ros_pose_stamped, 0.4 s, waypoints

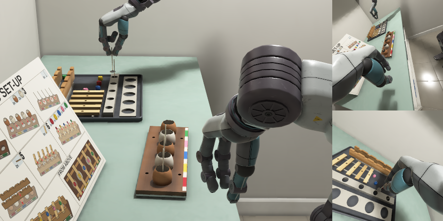R 689 -558 145, 8 -2 -100, 96 -27 8, 0, tips 22 48 153, 24 69 155, 9 54 91. L 638 349 141, 0 -1 -100, -15 99 0, 20, tips 21 -38 153, 30 -78 155, 6 -78 154. Base. Camera 923 974 559, -25 -89 -38, -96 26 2
right_pose: {position: {x: 0.6893, y: -0.5584, z: 0.1453}, orientation: {x: 0.795, y: 0.605, z: 0.025, w: 0.032}}
right_gripper: {position: 0.0000}
right_thumb: {thumb_x: 0.0215, thumb_y: 0.0484, thumb_z: 0.1532}
right_index: {index_x: 0.0245, index_y: 0.0692, index_z: 0.1550}
right_middle: {middle_x: 0.0087, middle_y: 0.0538, middle_z: 0.0905}
left_pose: {position: {x: 0.6378, y: 0.3489, z: 0.1415}, orientation: {x: 0.077, y: -0.997, z: 0.002, w: 0.002}}
left_gripper: {position: 0.0197}
left_thumb: {thumb_x: 0.0212, thumb_y: -0.0379, thumb_z: 0.1530}
left_index: {index_x: 0.0298, index_y: -0.0777, index_z: 0.1546}
left_middle: {middle_x: 0.0059, middle_y: -0.0784, middle_z: 0.1541}
base: {forward: 0.0000, left: 0.0000, turn_left: 0.000}

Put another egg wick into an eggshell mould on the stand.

right_pose: {position: {x: 0.6887, y: -0.5561, z: 0.1484}, orientation: {x: 0.795, y: 0.606, z: 0.024, w: 0.032}}
right_thumb: {thumb_x: 0.0217, thumb_y: 0.0488, thumb_z: 0.1526}
right_index: {index_x: 0.0246, index_y: 0.0675, index_z: 0.1545}
right_middle: {middle_x: 0.0087, middle_y: 0.0538, middle_z: 0.0904}
left_pose: {position: {x: 0.6379, y: 0.3490, z: 0.1414}, orientation: {x: 0.077, y: -0.997, z: 0.002, w: 0.002}}
left_gripper: {position: 0.0202}
left_thumb: {thumb_x: 0.0210, thumb_y: -0.0379, thumb_z: 0.1530}
left_index: {index_x: 0.0298, index_y: -0.0779, index_z: 0.1547}
left_middle: {middle_x: 0.0060, middle_y: -0.0785, middle_z: 0.1541}
